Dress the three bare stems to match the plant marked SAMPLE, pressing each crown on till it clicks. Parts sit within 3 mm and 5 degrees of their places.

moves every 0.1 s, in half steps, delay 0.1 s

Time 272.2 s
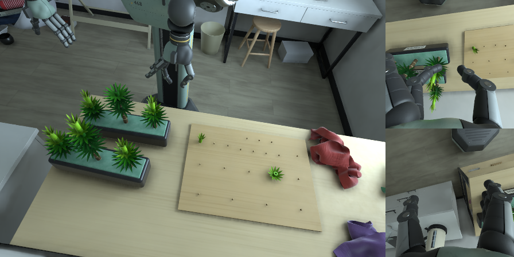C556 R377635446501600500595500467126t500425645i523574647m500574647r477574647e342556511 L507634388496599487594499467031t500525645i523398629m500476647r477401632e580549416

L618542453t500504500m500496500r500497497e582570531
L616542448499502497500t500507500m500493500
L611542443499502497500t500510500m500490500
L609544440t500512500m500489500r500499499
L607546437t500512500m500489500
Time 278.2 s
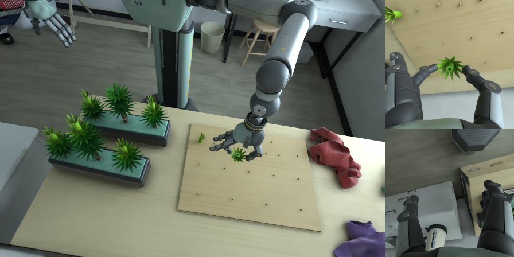C556 R377635446500600500595500467126t500425645i523574647m500574647r477574647e342555511 L550656336495599486593499462048t500534645i523407637m500469646r477408638e587574409

L391438521500498500500e447444477
L388438522500498500500e441442479
L389438524e436440481
L389440526501498503500e433442484
L390442529e426440490
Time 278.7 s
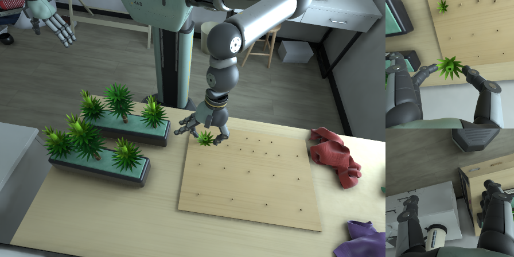C556 R377635446500600500595500468126t500425645i523574647m500574647r477574647e342555511 L520639341496599486593499464048t500534645i523407637m500469646r477408638e572558404

L389442531500498500500e421442492
L390442533e418442499
L391446536e419450502
L391450540499498502500e417454506
L392452545e415454511
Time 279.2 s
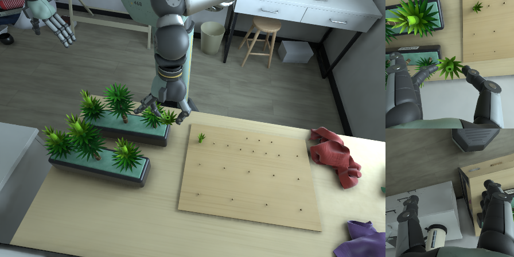C556 R376635446500600500595500467126t500425645i523574647m500574647r477574647e342556511 L490624350496599486594499466048t500534645i523407637m500469646r477408638e550543405

L394456550500498500500e415462511
L393460556e416470514
L401468564e423468523
L412476569e435472524
L433488569e454484515
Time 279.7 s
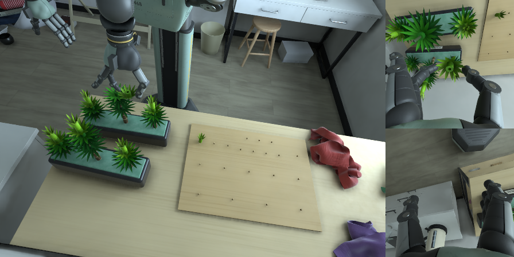C556 R376635446500600500595500467126t500425645i523574647m500574647r477574647e342555511 L461614365497599485595498468048t500534645i523407637m500469646r477408638e530533411

L456498562e473494508
L477502543
L491502527
L500502515
hold
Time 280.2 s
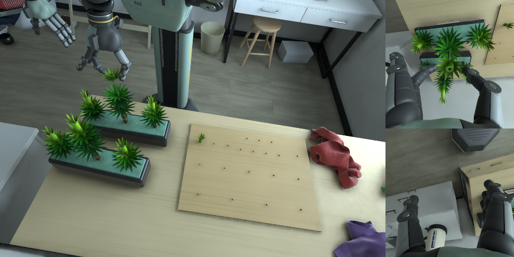C556 R376635446500600500595500468126t500425645i523574647m500574647r477574647e342555511 L452614377497599485595498467048t500534645i523407637m500469646r477408638e526532412

L504498502502500501500
hold
hold
hold
hold
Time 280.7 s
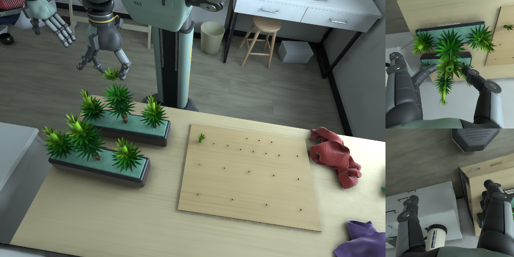C556 R376635447501600500595500467126t500425645i523574647m500574647r477574647e342556511 L452614378496599486595499467048t500534645i523407637m500469646r477408638e526532412

hold
L506500502
hold
hold
L504498502
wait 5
L502500501
L501504498501500503500
L502508496
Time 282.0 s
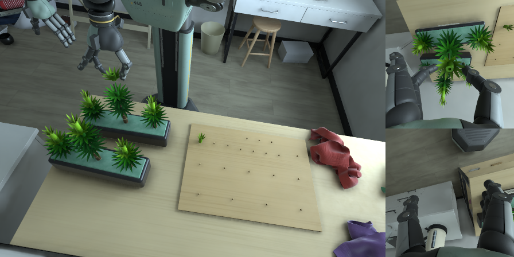C556 R376635447501600500595500467126t500425645i523574647m500574647r477574647e342556511 L452614378496599486595499467048t500534645i523407637m500469646r477408638e527533411

L502508496503500503500
L501508498
L502508501504500502500
L502510501
L502510501
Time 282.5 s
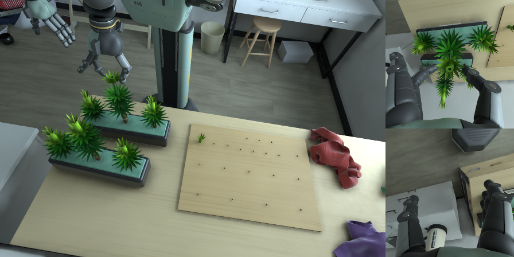C556 R376635446501600500595500467126t500425645i523574647m500574647r477574647e342556511 L452617377494599489595502468048t500534645i523407637m500469646r477408638e527535409

L504510502
L504510502
L504510502
L504510502
L504508502
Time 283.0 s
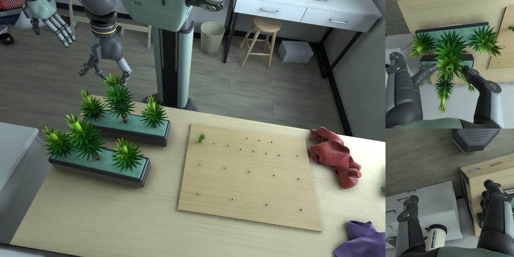C556 R376635447501600500595500467126t500425645i523574647m500574647r477574647e342556511 L452620377494599489595502467048t500534645i523407637m500469646r477408638e527536408

L504508502
L504510502
L504510502
L504510502
L504510502
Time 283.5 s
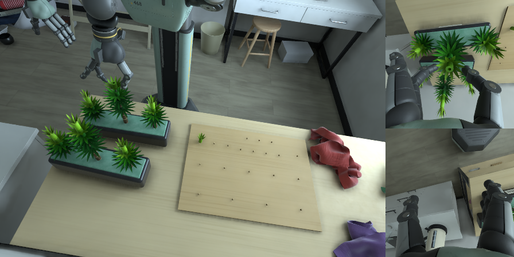C556 R376635447501600500595500467126t500425645i523574647m500574647r477574647e342556511 L452623377494599489595502467047t500534645i523407637m500469646r477408638e527538407

L502510501
L502510501
L504510502
L504508502
L502506501
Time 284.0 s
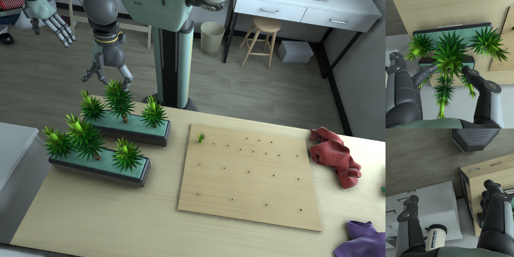C556 R376635447501600500595500467126t500425645i523574647m500574647r477574647e342556511 L452626377494599489595502467047t500534645i523407637m500469646r477408638e527539406

hold
L503500503
hold
hold
hold
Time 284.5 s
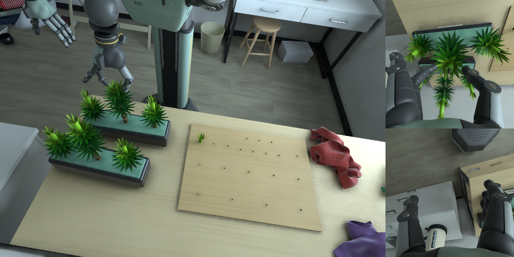C556 R376635447501600500595500467126t500425645i523574647m500574647r477574647e342556511 L452627377494599489595502467047t500534645i523407637m500469646r477408638e527539405

Lt500499500i500497498m500503500r500497498
L504498502t500499500i500499500m500501500r500499500
L504496502t500501500m500499500
hold
Lt500502500i500501501m500499500r500501501
L502496501t500502500i500503502m500499500r500500501
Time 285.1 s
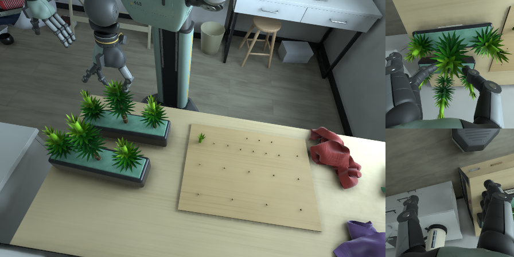C556 R376635447501600500595500467126t500425645i523574647m500574647r477574647e342556511 L452627377494599489595502467050t500535645i523407637m500467647r477408638e527539406

L502488501t500505500i500502502m500496500
L506478502t500507500i500495496m500491500r500496497
L512470507i500491493r500494495e510484513
L525466513i500491493m500495500r500492493e522480516
L548468521i500494495m500499500r500492494e546484515
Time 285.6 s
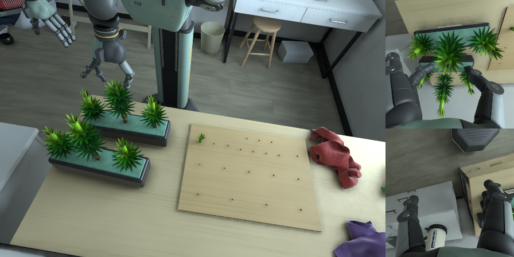C556 R376635446501600500595500467126t500425645i523574647m500574647r477574647e342555511 L454621378494599489595502467064t500541645i523401633m500459647r477405636e530536408

L573474527t500498500i500496496m500502500r500492493e570488515
L600484532500498500500t500496500m500505500e593496516
L615496532t500497500i500500499r500499499e608506518
L621512528500498500500t500499500i500498498m500501500r500499499e609518519
L619526521t500497500m500503500e605528519
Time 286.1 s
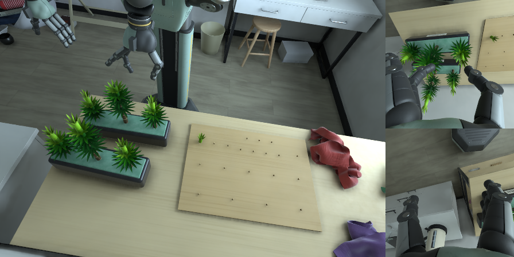C556 R377635447501600500595500468126t500425645i523574647m500574647r477574647e342556511 L480618385494599488595502469058t500539645i523402633m500463647r477399630e557536413

L616538515501498498500t500495500m500505500r500499499e601538517
L614548508499498497500i500496496e597548518
L608558501499498497500t500498500m500503499e587556516
L603568494t500497500i500498498m500505499r500503503e581564513
L591578485498498499500t500500501i500496496m500501500r500499500e568568510
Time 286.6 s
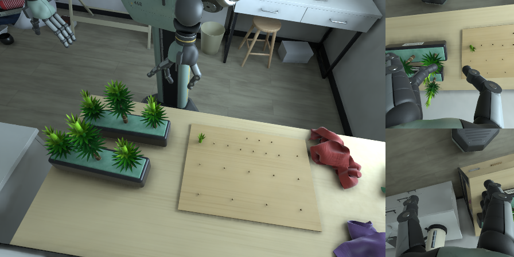C556 R377635446501600500595500467126t500425645i523574647m500574647r477574647e342556511 L509632386494599488595502470049t500535645i523402633m500468646r477398629e583550418

L584588477t500497500i500497497m500504500r500502502e556570507
L570592469499498497500t500499500i500498498m500499500r500499499
L556596461m500499500
L539596454498498499500i500498498
L526592450i500497497r500498498e500560474
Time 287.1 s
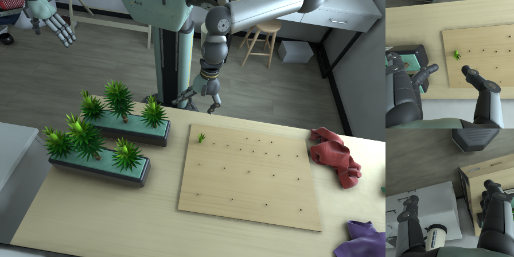C556 R377635446500600500595500467126t500425645i523574647m500574647r477574647e342555511 L527658376495599487596501471047t500534645i523404635m500469646r477399631e594568417

L514576456498498499500e491554470
L505562463i500495496e488540473
L498538475e487528479
L497522486e494518489
L498508495i500496496e496508494
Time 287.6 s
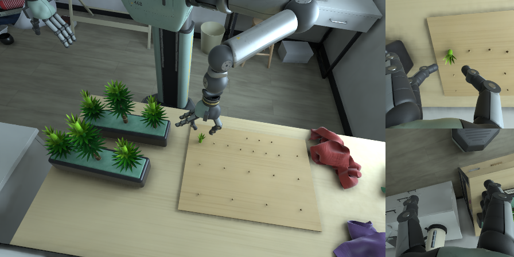C556 R377635446500600500595500468126t500425645i523574647m500574647r477574647e342556511 L528673367495599487596501472047t500534645i523401632m500469646r477399631e592578412

L500502500498500499500i500496497
hold
hold
hold
hold
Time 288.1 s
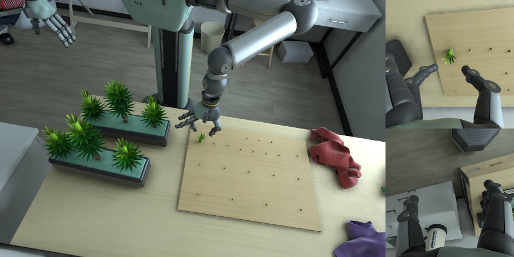C556 R377635446500600500595500467126t500425645i523574647m500574647r477574647e342555511 L528674367496599486596500472047t500534645i523398629m500469646r477399631e591578411

L499496502
L497496503
hold
hold
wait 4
L502508501
